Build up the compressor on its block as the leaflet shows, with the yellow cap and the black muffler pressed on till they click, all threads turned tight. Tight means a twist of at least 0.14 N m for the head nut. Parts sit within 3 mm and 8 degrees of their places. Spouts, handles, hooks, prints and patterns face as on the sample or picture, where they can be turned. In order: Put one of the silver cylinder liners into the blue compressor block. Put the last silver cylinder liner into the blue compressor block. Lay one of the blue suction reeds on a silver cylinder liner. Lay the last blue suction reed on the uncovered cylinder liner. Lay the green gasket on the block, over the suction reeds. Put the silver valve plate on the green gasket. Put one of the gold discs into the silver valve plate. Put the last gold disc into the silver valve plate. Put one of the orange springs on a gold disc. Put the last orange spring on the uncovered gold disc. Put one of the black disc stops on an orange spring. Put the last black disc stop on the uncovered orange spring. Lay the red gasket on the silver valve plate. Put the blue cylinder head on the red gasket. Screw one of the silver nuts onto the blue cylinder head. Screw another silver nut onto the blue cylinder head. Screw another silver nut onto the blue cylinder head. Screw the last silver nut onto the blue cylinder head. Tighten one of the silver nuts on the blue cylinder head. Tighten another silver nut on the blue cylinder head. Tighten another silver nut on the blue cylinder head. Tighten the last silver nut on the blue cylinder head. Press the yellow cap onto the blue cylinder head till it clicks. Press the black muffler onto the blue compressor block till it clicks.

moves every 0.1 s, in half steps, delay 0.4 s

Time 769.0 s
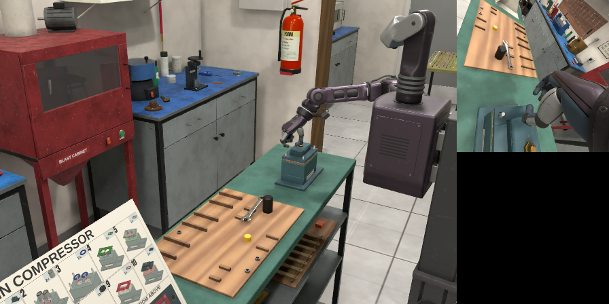C523 R554658623501600501408501462012t514522590i514558592m505536562r492534555l482533549e640606633

R466526384500490500500
R464524384500488500500
R464526384500488500500e415528484
R464524384500488502500
R466524384500488502500
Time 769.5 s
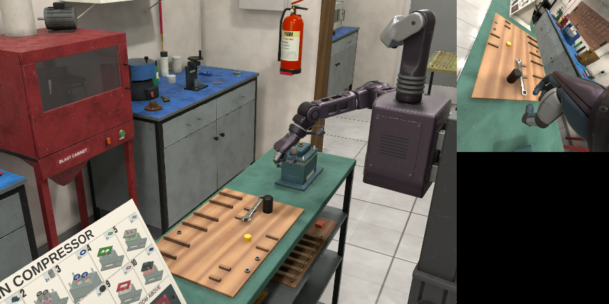C523 R546664594501600501412501453012t514522590i514558592m505536562r492534555l482533549e625611633

R466524384500488500500
R464524386500490500500
R464526384500490500500
R466526386500490500500
R466524386500488502500e419530429
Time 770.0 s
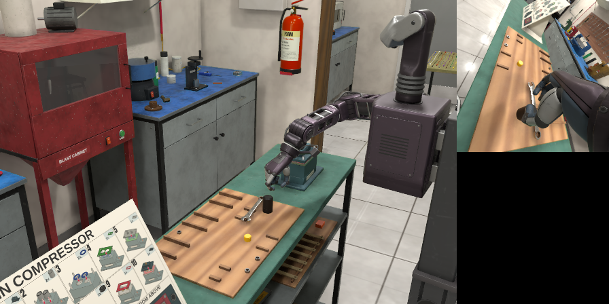C523 R536671566501600501417501444012t514522590i514558592m505536562r492534555l482533549e602620626

R466524384500488502500e423526423
R464524382498488502500e428524415
R466524386500490500500
R467522392500490500500
R474520408500490500500
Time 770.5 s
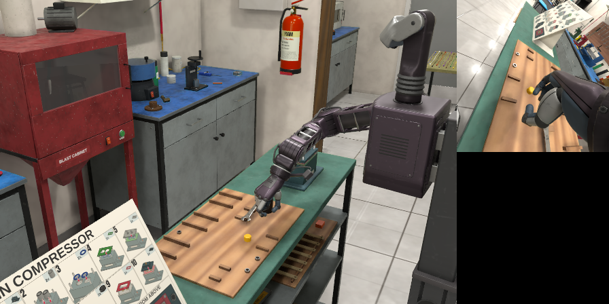C523 R527677537501600501423501436012t514522590i514558592m505536562r492534555l482533549e580629609

R481514431e480530437
R489508461500496502500e497532460
Re503520482
R498500496
hold
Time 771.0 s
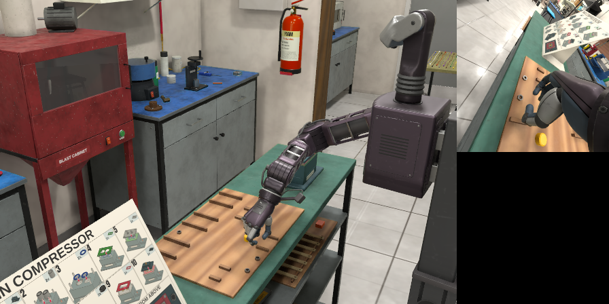C523 R520682514501600501429502430012t514522590i514558592m505536562r492534555l482533549e569633591

hold
R502500500
R502500500
hold
hold
hold
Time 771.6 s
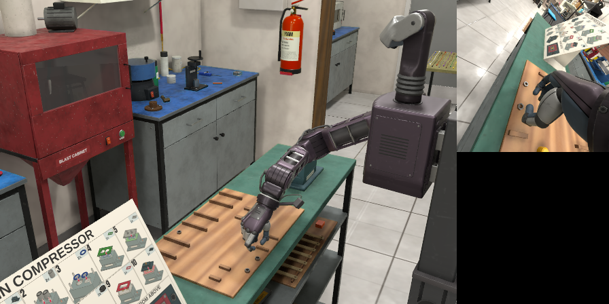C523 R519683511500600501429501429012t514522590i514558592m505536562r492534555l482533549e568637586

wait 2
R500508500500506500500
R500518502498514500500
R500528502498518500500
R500532502500518500500e519536489
R500532502500514500500e523540484
R502530500500508500500e519534487
R502528500
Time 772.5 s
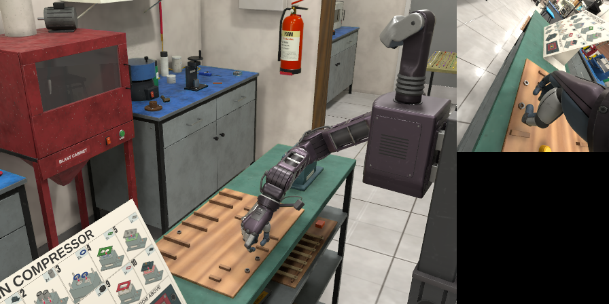C523 R519685511501600500425501434012t514522590i514558592m505536562r492534555l482533549e570640585

R502526500
R500516500
hold
hold
Rt500505500i500496501
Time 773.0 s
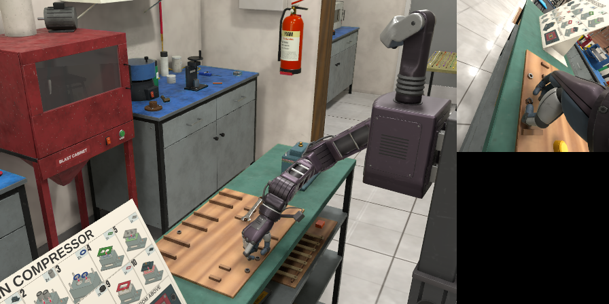C523 R519693512501600500420501440012t514522590i514558592m505536562r492534555l482533549e574647583

hold
hold
Ri500496500
Ri500496500
Rt500501501i500496501
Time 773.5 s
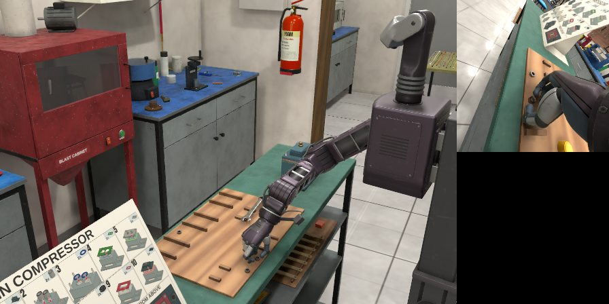C523 R519694512500600500420500440008t514525590i515555591m505536562r492534555l482533549e574647582

Rt500502500i500496501
Rt500499500i500500501
Rt500501498i500498498m500500499r500500499l500500499
Rt501502498m500500497r500500497l500500498
Rt501504498i501496499l501500498
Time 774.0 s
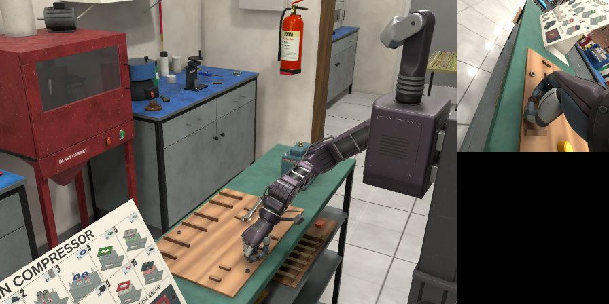C523 R519694512500600500420500440004t514527591i515550591m505536562r492534555l482533549e574647582

Rm500500497l501500498
Rm500500497r500500498l501501498
Rr500500498l500500498
Rt500504499m500500497r500500498l500500498
Rr499501498l500500498
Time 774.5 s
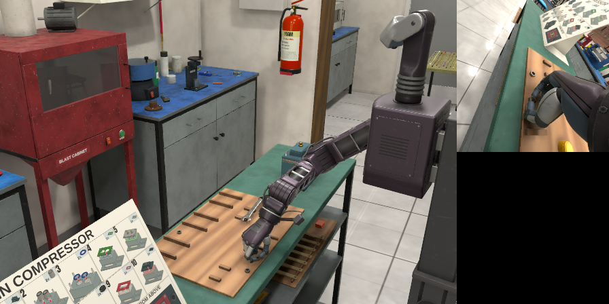C523 R519694512500600500420500440003t515527589i516550591m505536559r492534552l482533547e574647582

R502490500
R504468504
R510454523500504500500i500496498m500501499r500501499l500501499
R522458553500506500500
R533468580500508500500
R541472597500508500500
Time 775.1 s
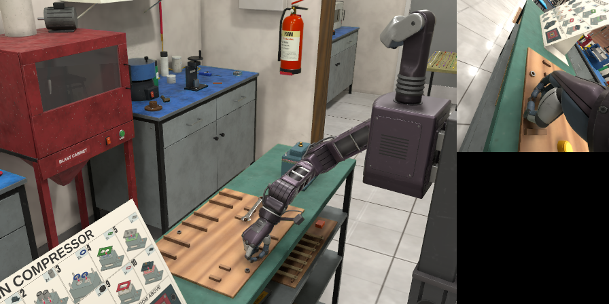C523 R519693512501600500420500440003t515528590i516550591m505536555r492534549l482534544e574646583

R543472603500510498500
R545472603502510498500e562472588
R545474605502510500500e568466586
R543474605500510500500
R543474605500510498500
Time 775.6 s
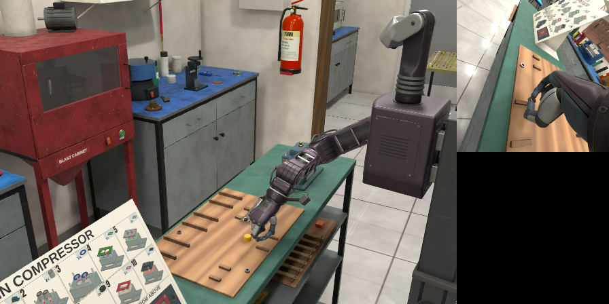C523 R526683529500600500417500445003t515528590i515550591m505537554r492535548l482535544e583643601

R543472603500510498500
R545474603502510498500
R543472603502510500500
R543474603500510500500
R543472603500510500500
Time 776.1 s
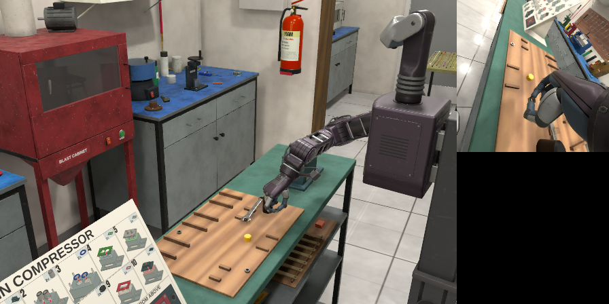C523 R538677556501600500412500452003t515528590i515550591m505537554r492535548l482535544e603634621

R543474603500510498500
R543472603502510498500
R543474603500510500500
R543472603500510500500
R543472605500510500500
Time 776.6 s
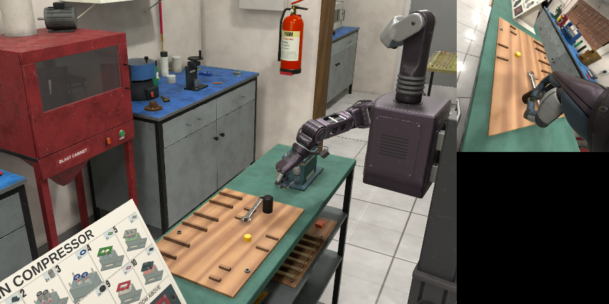C523 R549670582500600500408500460003t515528590i515550591m505537554r492535548l482535544e627622631

R543472603502510498500
R539476598502510500500
R536480590500508500500
R529496568500506500500
R514516535
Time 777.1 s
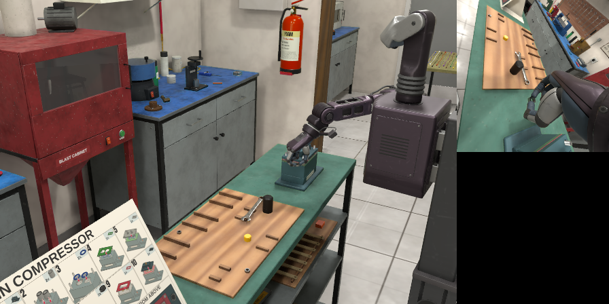C523 R560663609501600500405500469003t515528590i515550591m505537554r492535548l482535544e647611631

R503524510
Re498494502
R500504496
hold
hold
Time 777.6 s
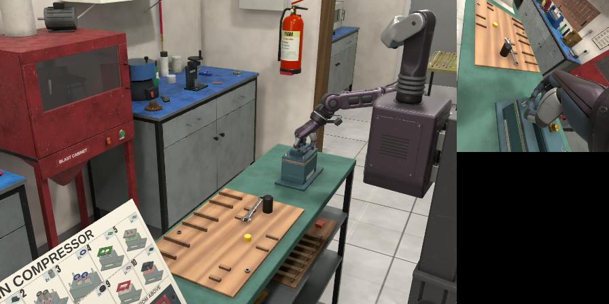C523 R567662626500600500404500474003t515528590i515550591m505537554r492535548l482535544e654609630

hold
hold
hold
hold
hold
